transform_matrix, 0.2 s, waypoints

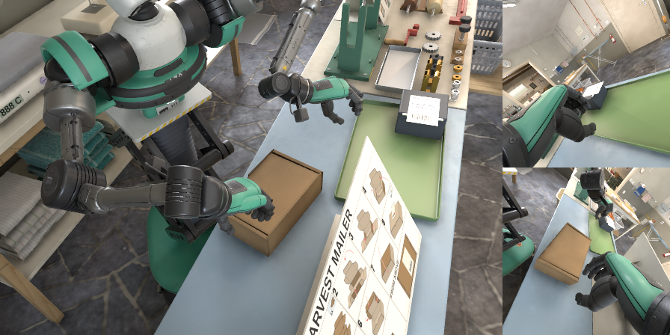R 562 -170 169, -1 0 -100, -9 100 0, 39, tips 15 20 125, 21 74 126, 4 74 125, -12 75 121, -27 77 109. L 503 242 133, 22 40 -89, -43 -78 -46, 28, tips 15 -25 124, 21 -68 126, 4 -68 126, -12 -69 122, -28 -71 109. Base. Camera 938 -422 784, -54 42 -73, 68 72 -9
right matrix: -0.996 -0.085 -0.007 0.562 -0.085 0.996 0.002 -0.170 0.007 0.002 -1.000 0.169; gripper: 0.039; thumb: 0.015 0.020 0.125; index: 0.021 0.074 0.126; middle: 0.004 0.074 0.125; ring: -0.012 0.075 0.121; little: -0.027 0.077 0.109
left matrix: 0.875 -0.433 0.217 0.503 -0.484 -0.777 0.403 0.242 -0.006 -0.457 -0.889 0.133; gripper: 0.028; thumb: 0.015 -0.025 0.124; index: 0.021 -0.068 0.126; middle: 0.004 -0.068 0.126; ring: -0.012 -0.069 0.122; little: -0.028 -0.071 0.109
base: 0.000 0.000 0.000

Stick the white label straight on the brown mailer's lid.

right gripper: 0.040; thumb: 0.015 0.019 0.125; index: 0.021 0.073 0.126; middle: 0.004 0.075 0.126
left matrix: 0.926 -0.298 0.231 0.523 -0.375 -0.793 0.480 0.270 0.040 -0.531 -0.846 0.131; thumb: 0.015 -0.025 0.125; index: 0.021 -0.069 0.126
